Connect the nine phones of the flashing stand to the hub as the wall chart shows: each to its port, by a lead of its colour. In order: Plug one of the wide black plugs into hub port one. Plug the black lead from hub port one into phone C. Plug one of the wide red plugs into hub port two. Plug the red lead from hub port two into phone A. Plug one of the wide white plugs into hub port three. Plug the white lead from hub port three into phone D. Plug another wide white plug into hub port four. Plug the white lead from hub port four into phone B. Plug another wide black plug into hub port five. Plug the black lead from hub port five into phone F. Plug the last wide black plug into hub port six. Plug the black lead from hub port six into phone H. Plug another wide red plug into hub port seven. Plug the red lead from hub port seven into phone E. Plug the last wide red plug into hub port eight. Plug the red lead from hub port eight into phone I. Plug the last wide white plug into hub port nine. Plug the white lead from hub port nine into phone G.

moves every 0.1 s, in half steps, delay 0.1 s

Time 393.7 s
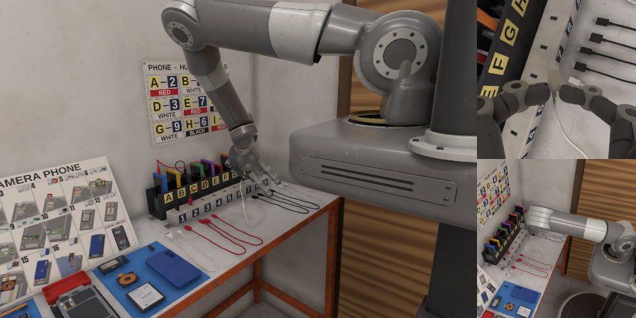C515 R501591522503580560583532453009t500481657i530626656m500513659r470624658e476466415

R500468504500530516500
R498470503500530516500
R495472504500528516500
R498476503501522514500
R499484502501516510500
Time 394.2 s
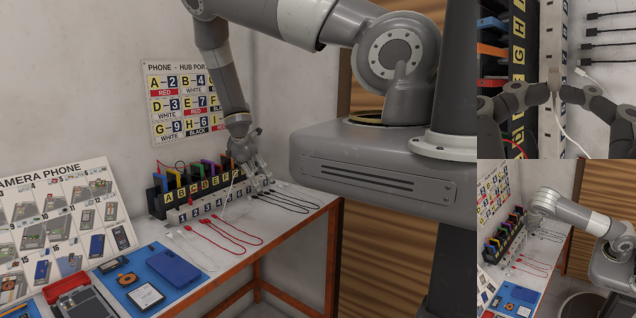C515 R500582523507581558559544432009t500481657i530626656m500513659r470624658e485451420

R499490502500510504500
R499494502499504502500
hold
R500500500500500500500
hold
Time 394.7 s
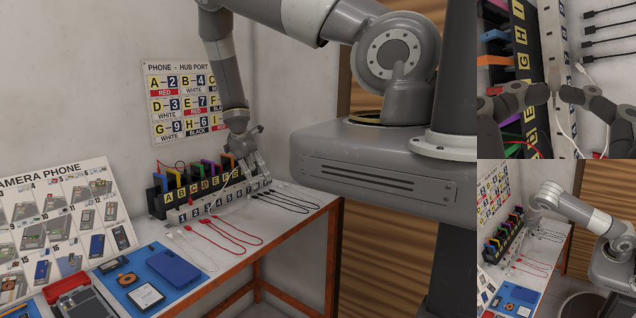C515 R500580524508581558551547428009t500481657i530626656m500513659r470624658e488447421

hold
hold
hold
R500500500500502500500
R500498500499504502500
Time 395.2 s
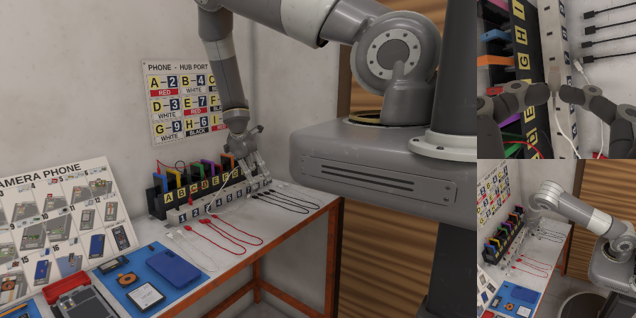C515 R500580524508581558551547428009t500481657i530626656m500513659r470624658e488447421

R500496500499504502500
R500492500497506501500
R497490501496508502500
R499488502496510502500
R500486500496512502500
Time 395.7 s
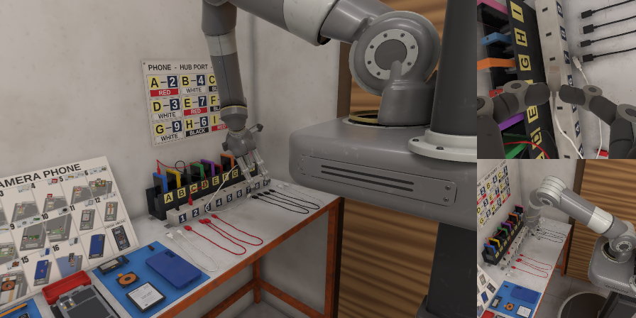C515 R500578524509582556546546424009t500481657i530626656m500513659r470624658e492444424

R499482502493514503500
R497478501492516505500
R499476502491520507500
R496472500491522507500
R495466497490526508500
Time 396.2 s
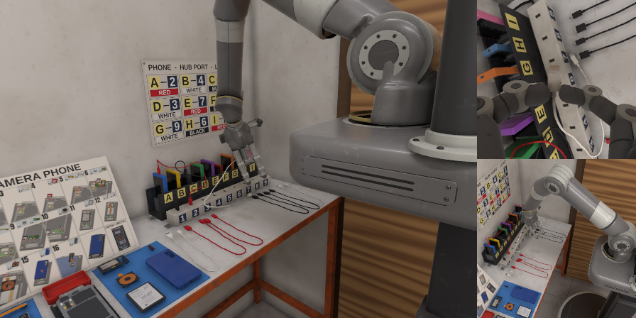C515 R500573524514586549532543416009t500481657i530626656m500513659r470624658e504436430

R495458497488532512500
R496448495487538513500
R492436490485546517500
R487420483484554523500
R482404475484560530500
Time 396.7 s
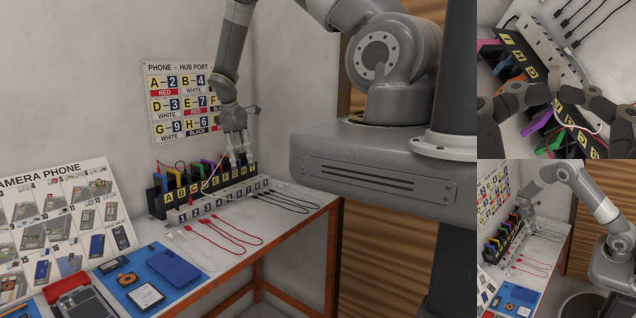C515 R498560522518592534497535406009t500480657i530626656m500513659r470624658e517428433

R481396470488558532500
R481400465491552530500
R482410464495544525500e530450455
R483416466498536522500
R483422466499532521500
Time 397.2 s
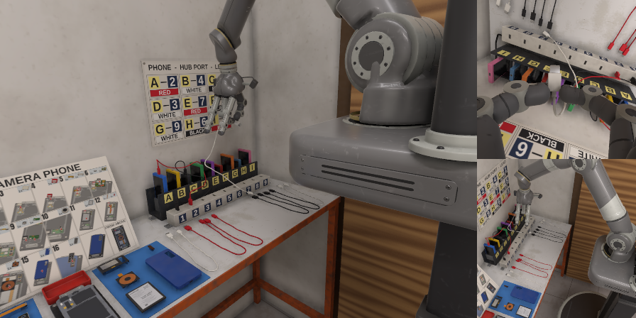C515 R493533513504598520444519419009t500480657i530626656m500513659r470624658e529415425

R486430466499526518500
R486434468500522516500
R487440467501520514500
R488444469502516513500
R490448470503512511500e531480465
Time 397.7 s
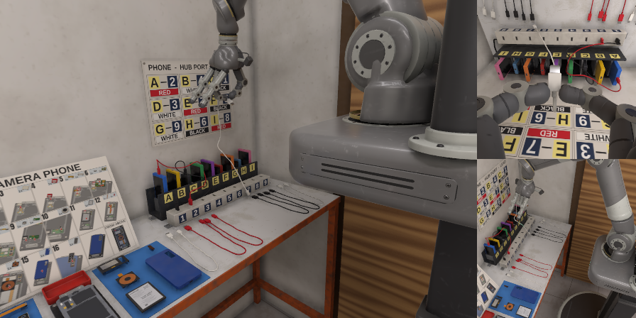C515 R488514504492597521423507437009t500480657i530626656m500513659r470624658e537404411

R491454476501510510500
R495462478500510507500
R492468479501508505500
R492474481501506505500
R496478488500504504500
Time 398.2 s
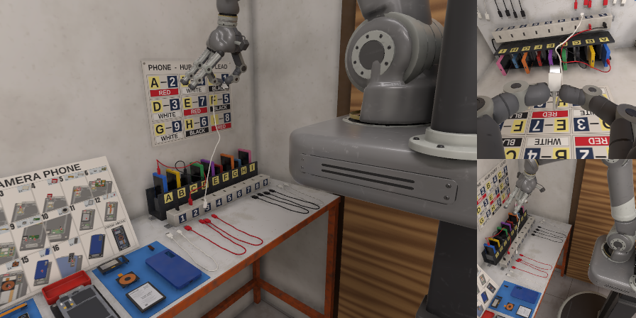C515 R486502497486596524417502445009t500480657i530626656m500513659r470624658e543400401

R499486495501502503500
R499492497
hold
hold
R500500500
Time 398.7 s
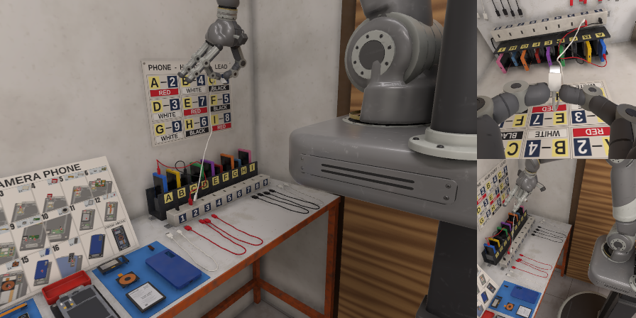C515 R485498495484596525415500447009t500480657i530626656m500513659r470624658e545399398

hold
hold
R500500500500502500500
hold
hold
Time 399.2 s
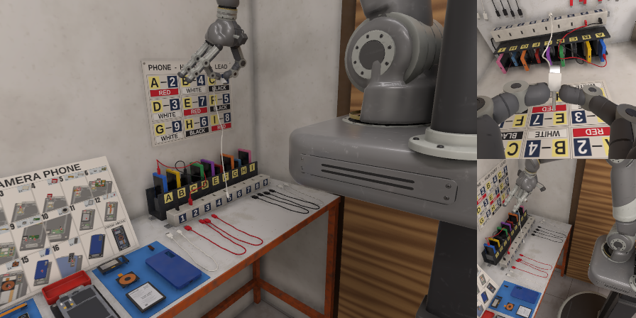C515 R485498495485596525415500447009t500480657i530626656m500513659r470624658e545399398

hold
hold
hold
hold
hold
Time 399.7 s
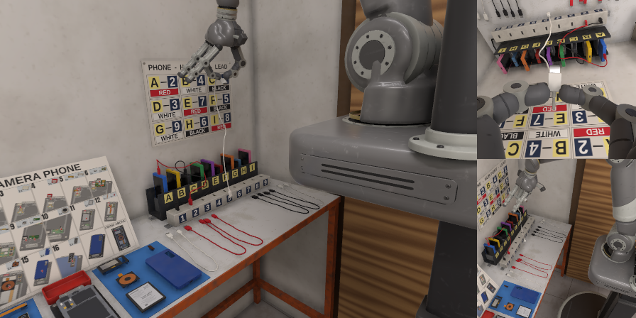C515 R485498495485596525415500447009t500480657i530626656m500513659r470624658e544399398

hold
hold
hold
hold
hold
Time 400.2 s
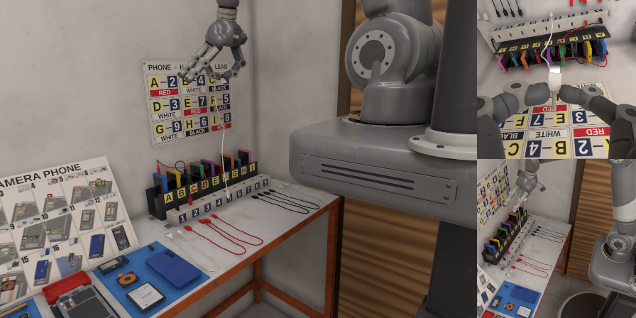C515 R485498495485596525415500447009t500480657i530626656m500513659r470624658e544399398

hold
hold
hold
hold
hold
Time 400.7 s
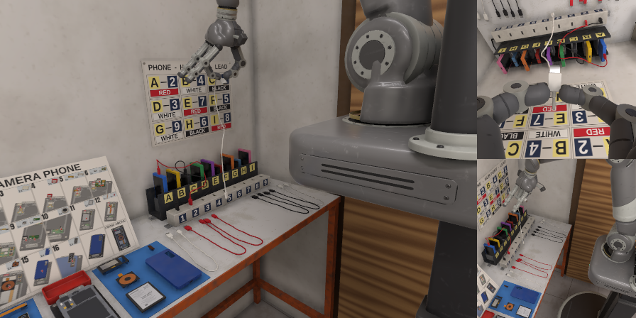C515 R485498495485596525415500447009t500480657i530626656m500513659r470624658e544399398

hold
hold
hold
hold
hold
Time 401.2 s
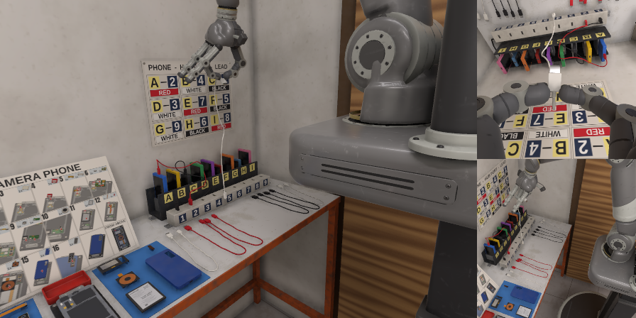C515 R485498495485596525415500447009t500480657i530626656m500513659r470624658e544399398

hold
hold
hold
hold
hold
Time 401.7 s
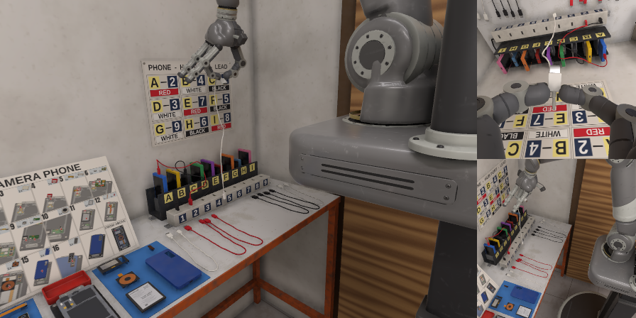C515 R485498495485596525415500447009t500480657i530626656m500513659r470624658e544399398

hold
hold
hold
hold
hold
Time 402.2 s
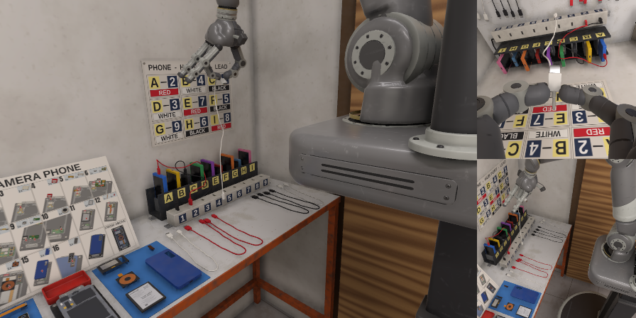C515 R485498495485596525415500447009t500480657i530626656m500513659r470624658e544399398

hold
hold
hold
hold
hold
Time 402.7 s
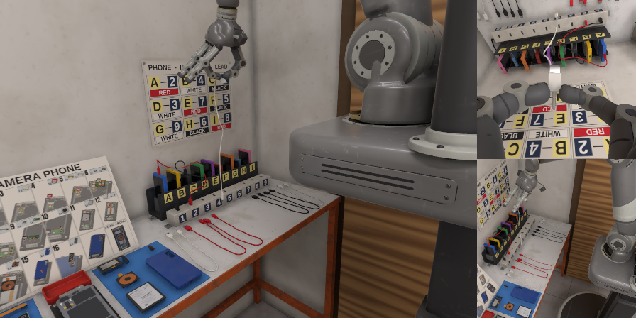C515 R485498495485596525415500447009t500480657i530626656m500513659r470624658e544399398

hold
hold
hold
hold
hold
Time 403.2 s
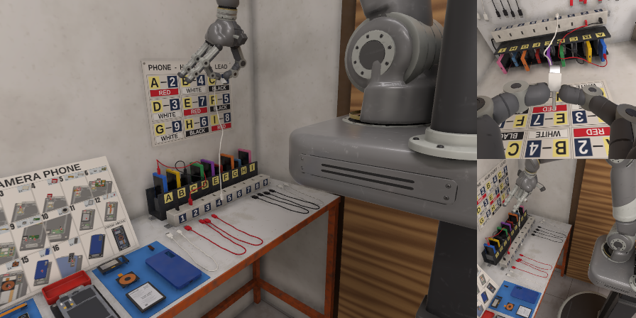C515 R485498495485596525415500447009t500480657i530626656m500513659r470624658e544399398

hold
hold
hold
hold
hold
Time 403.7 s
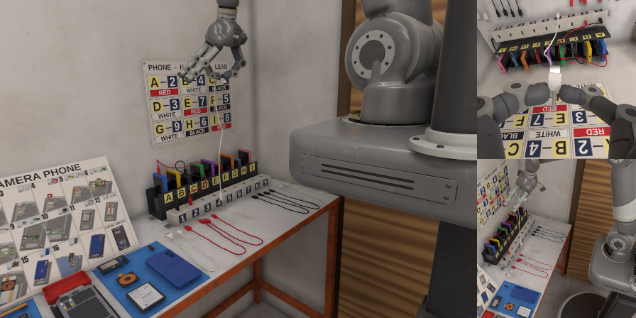C515 R485498495485596525415500447009t500480657i530626656m500513659r470624658e544399398

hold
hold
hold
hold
R500506500
R500512500
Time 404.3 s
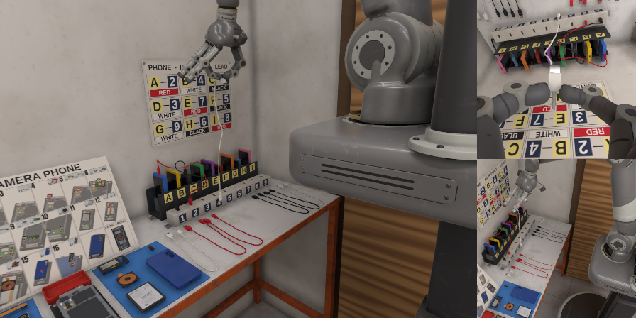C515 R485498495485596525415500447009t500480657i530626656m500513659r470624658e544399398

R500524500
R500532500
R501540498
R501546498
R508552495
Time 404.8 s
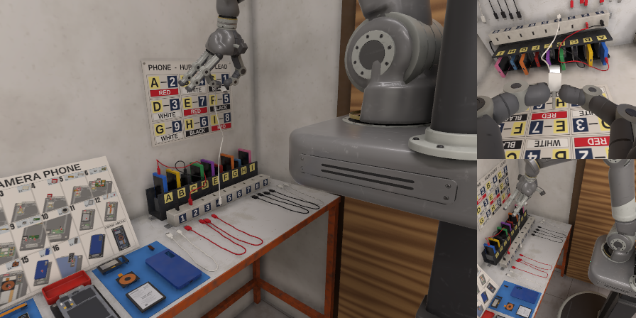C515 R485505495485596525415500447009t500480657i530626656m500513659r470624658e543399401

R512554491
R520556486498502499500
R525558482497504498500
R528560480496504500500
R535560477497502498500
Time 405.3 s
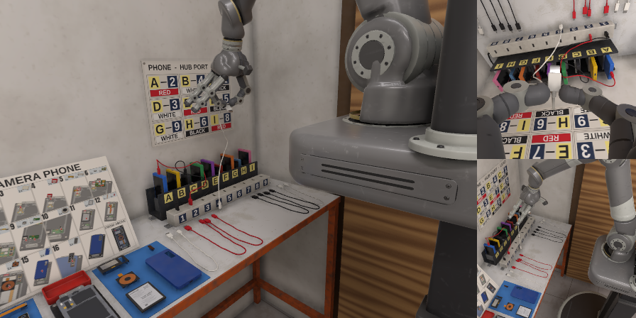C515 R489521492486596524414500449009t500480657i530626656m500513659r470624658e541401404

R539560474495502497500
R538562472495504497500
R542564469495506497500
R547564468495508497500
R548564466495506497500
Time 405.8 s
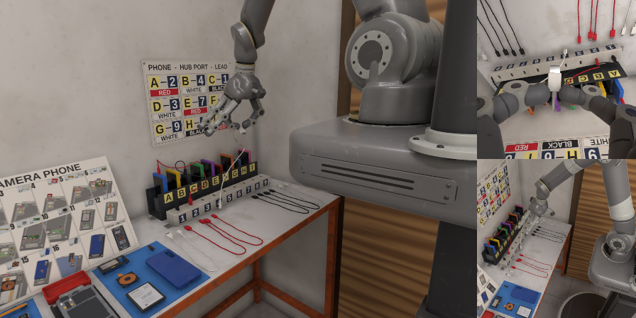C515 R500539484489597520412500452009t500480657i530626656m500513659r470624658e541402408

R549564464494506499500
R549566464492508498500
R548566466493508496500
R548568466495508497500
R548572466495508497500
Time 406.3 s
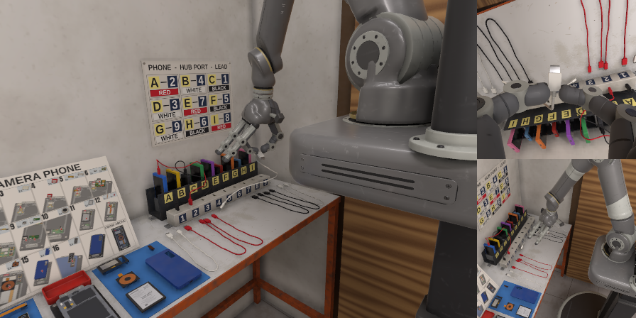C515 R513557475493599515409500459009t500480657i530626656m500513659r470624658e540406416

R547574468497508498500
R544574470497508498500
R542574469497508498500
R540574468500506500500
R536574471503506502500
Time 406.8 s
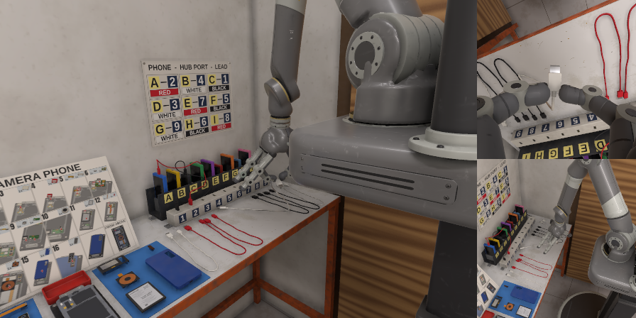C515 R526578466496599511406500466009t500480657i530626656m500513659r470624658e539415431

R534574474506506501500
R529574475510506503500
R523572477513506505500
R522566478515502507500
R519558484518496509500e526582562
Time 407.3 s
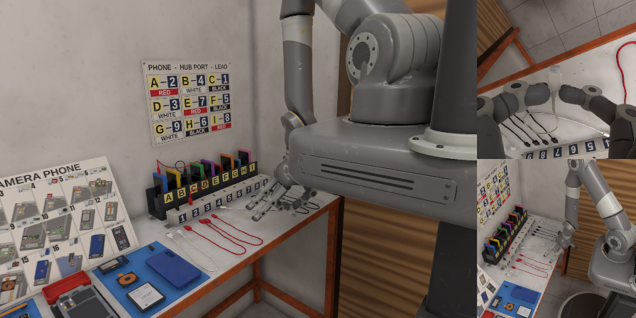C515 R535600458494598518404500472009t500480657i530626656m500513659r470624658e539433449

R515550486519492511500e544582559
R511542490521486515500
R506534494522482518500
R503530495524480519500
R502528497525478520500
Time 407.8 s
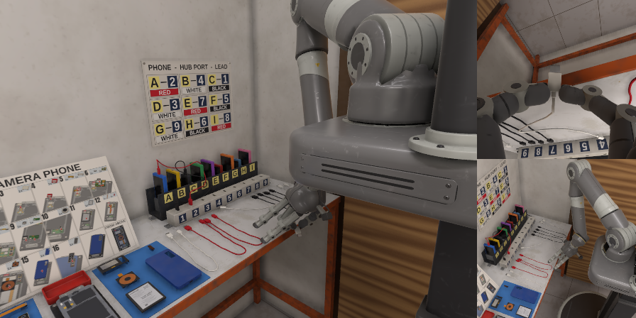C515 R538613455481592533407494462009t500480657i530626656m500513659r470624658e551455464

R504528498526478518500
R505528496527480516500
R505528496527480516500
R504530498527480516500
R504534498527482516500
